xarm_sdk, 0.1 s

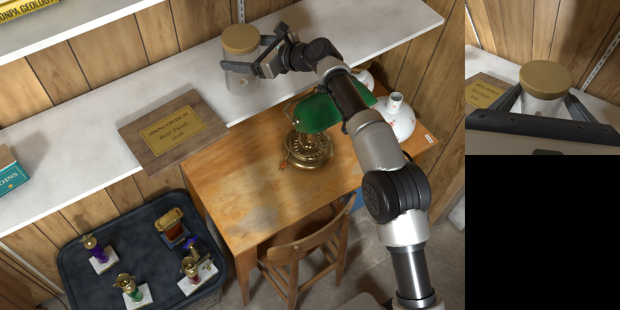R 852 -57 568, 83 36 -43, 40 -92 0, 99. Camera 64 342 1426, 50 -22 -84, -49 -87 -6
arm.set_servo_cartesian([851.6, -56.7, 568.0, -179.7, -64.5, 23.1])
arm.set_gripper_position(658)

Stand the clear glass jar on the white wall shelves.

arm.set_servo_cartesian([870.1, -61.4, 553.9, -179.9, -64.9, 22.4])
arm.set_gripper_position(591)
